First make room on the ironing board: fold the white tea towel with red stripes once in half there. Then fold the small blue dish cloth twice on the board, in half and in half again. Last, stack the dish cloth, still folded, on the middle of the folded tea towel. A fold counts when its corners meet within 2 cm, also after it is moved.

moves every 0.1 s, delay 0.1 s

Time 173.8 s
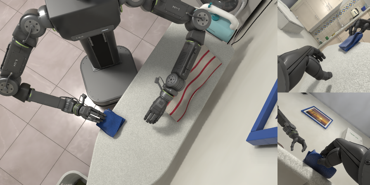C574 R455769296590525464523403491005t514526605i518544606m504544606r490539601l477572593e349742330 L509768296464585461545553572046t513490604i518432605m503432605r490431602l477429592e563726397

R508473498503499509500
R509472498503498510500
R509472499504498511500m501484491r501496498
R509472499504498511500
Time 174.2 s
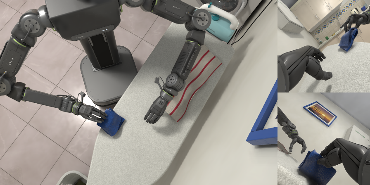C574 R458760295587536466534407487005t513525606i518543606m504543606r490538601l477572593e346736328 L509768296464585461545553572046t513490604i518432605m503432605r490431602l477429592e563726397

R510472499504499511500
R509475499503499510500
R507479500503499508500
R504487501502499505500
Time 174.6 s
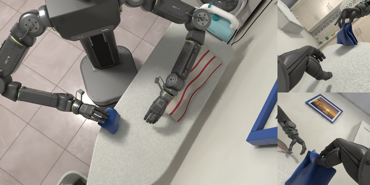C574 R461753295582547469544412484005t513525606i518543606m503543606r490537601l477572593e344733328 L509768296464585461545553572046t513490604i518432605m503432605r490431602l477429592e563726397

R501493501t507550467m502485491
hold
hold
hold
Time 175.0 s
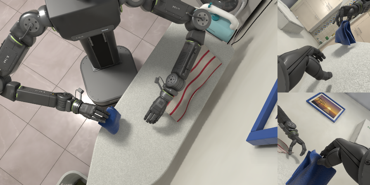C574 R461751295581550470547414483005t513525606i518542606m503542606r490537601l477572593e344732327 L509768296464585461545553572046t513490604i518432605m503432605r490431602l477429592e563726397

hold
hold
hold
hold
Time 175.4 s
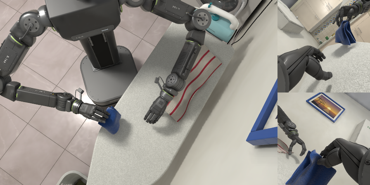C574 R461751294581550470547414483005t513525606i518542606m503542606r490537601l477572593e344732327 L509768296464585461545553572046t513490604i518432605m503432605r490431602l477429592e563726397

hold
hold
hold
hold
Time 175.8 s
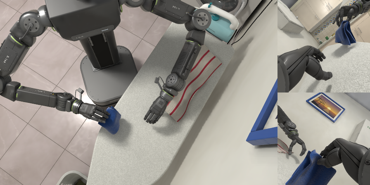C574 R461751294581550470547414483005t513525606i518542606m503542606r490537601l477572593e344732327 L509768296464585461545553572046t513490604i518432605m503432605r490431602l477429592e563726397

hold
hold
hold
Lt501499500i500499500
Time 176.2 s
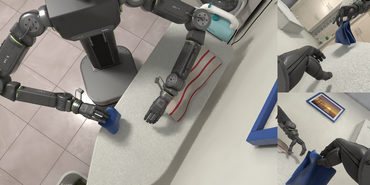C574 R461751294581550470547414483005t513525606i518542606m503542606r490537601l477572593e344732327 L509768296464585461545553572046t513490604i518432605m503432605r490431602l477429592e563726397

Lt517493500i501490500m500494501r500498500
Lt538472493i502473494m500481502r499488500l499496499
Lt543454479i504459484m500455492r498469495l495485495
Lt525443466i504462479m500452483r496456484l492477489
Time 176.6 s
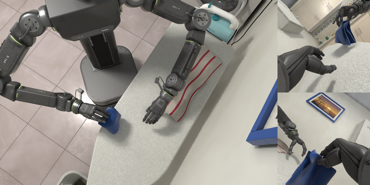C574 R461751294581550470547414483005t513525606i518542606m503542606r490537601l477572593e344732327 L509768296464585461545553572047t551465598i520404600m503408607r489417602l475424590e563726397

Lt496447464i502480486m501465480r497463481l492478486
Lt486466476i501492493l495483485
Lt488486491i500495495m500493493r499492492l497490490
Lt493496499m500497498
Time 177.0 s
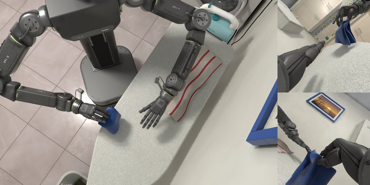C574 R461751294581550470547414483005t513525606i518542606m503542606r490537601l477572593e344732327 L509768296464585461545553572024t550414562i522382584m504373587r485380583l467399573e563726397

Lt510506499
Lt507505497
hold
Lt506503498
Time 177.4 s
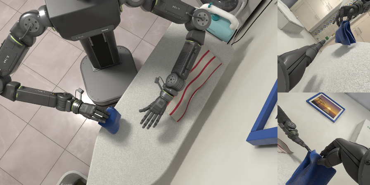C574 R461751294581550470547414483005t513525606i518542606m503542606r490537601l477572593e344732327 L509768296464585461545553572031t557419560i522380582m504371586r485378582l466397572e563726397

Lt506502500
Lt506502500
Lt506503499
Lt505504499
